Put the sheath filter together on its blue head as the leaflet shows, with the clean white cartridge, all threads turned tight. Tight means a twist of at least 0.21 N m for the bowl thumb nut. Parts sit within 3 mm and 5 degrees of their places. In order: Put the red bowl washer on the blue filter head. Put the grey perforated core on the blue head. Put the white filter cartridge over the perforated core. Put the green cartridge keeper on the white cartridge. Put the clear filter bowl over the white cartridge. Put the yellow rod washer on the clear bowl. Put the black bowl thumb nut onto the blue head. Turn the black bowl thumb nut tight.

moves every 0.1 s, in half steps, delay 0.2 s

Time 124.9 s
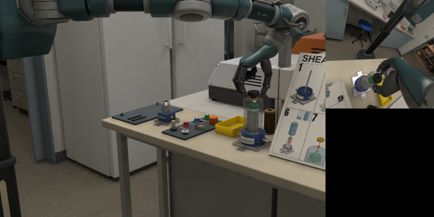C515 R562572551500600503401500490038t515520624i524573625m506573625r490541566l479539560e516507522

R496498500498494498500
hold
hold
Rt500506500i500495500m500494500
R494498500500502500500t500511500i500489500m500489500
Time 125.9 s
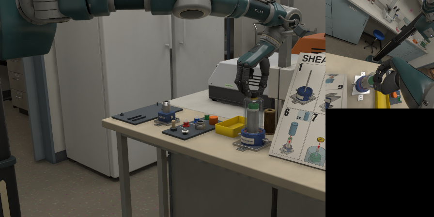C515 R562572550500600501405500470025t515526625i524567626m506566626r490541566l479539560e516505524

R492498498500598498500t504522493i498488497m499489496r500500497l501501497e493502444
R492496498500610498500e489496419
R492496498502612500500r500500497l500500498e478494401
R494496498502612500500m500491497r500500497l500500498e468494392
R494496498502614500500
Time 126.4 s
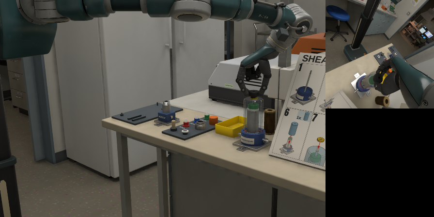C515 R562572550501600500412500547022t513528624i523566625m506565624r490541561l479540555e514506512

R494496498502614498500t506522493r499501497l500501498
R492496498502610498500
R492496500502602498500
R492496500502592500500m500490496r500501499l500501499
R492496500502584500500
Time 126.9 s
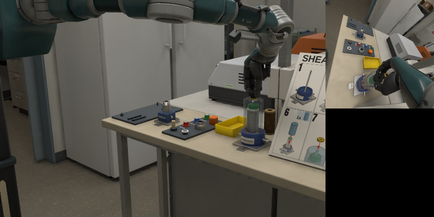C515 R562573550500600500493500600022t513528624i523566625m506565625r490541557l479540552e502505483

R492496500500576498500
R492496502500570498500r500501499l500501499
R492496502500568500500
R492496502502568500500
R492496502500570498500
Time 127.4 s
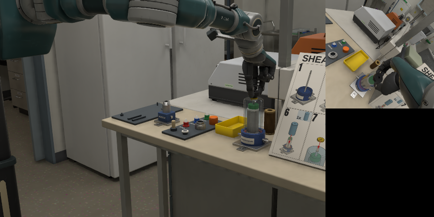C515 R562574549499600499561501579022t514529624i523567625m506566625r490542556l478542551e493506472

R492496504500572500500
R494496504500578500500
R494496504500586498500
R494496504500596498500
R496496504500604500500
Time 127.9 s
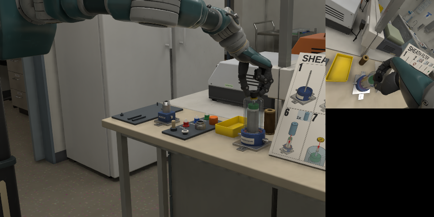C515 R562574549499600500597501524022t515529624i523567626m506566625r490543556l478542551e494506473

R496496504500610500500
R496496504500612500500
R498496504498612500500
R498496502498612500500
R498496502500612500500
